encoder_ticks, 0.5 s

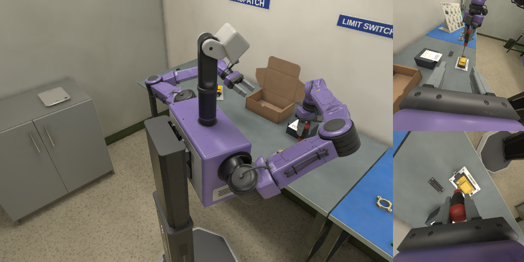R joints 121 16 68 85 91 97 133, 505 -18 201, 0 0 -100, -98 20 0, 30. L joints 114 111 75 124 127 69 -83, 412 300 260, 39 -86 -34, -91 -42 0, 58. Torso joints 745. Base. Camera -270 -679 942, 30 72 -62, 92 -39 -2
3419,2226,2821,3016,3087,3152,3564,30,3339,3306,2898,3454,3495,2837,1101,58,745,0,0,2048

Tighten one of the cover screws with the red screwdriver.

3415,2224,2823,3007,3077,3159,2730,20,3339,3306,2898,3453,3495,2837,1100,58,745,0,0,2048
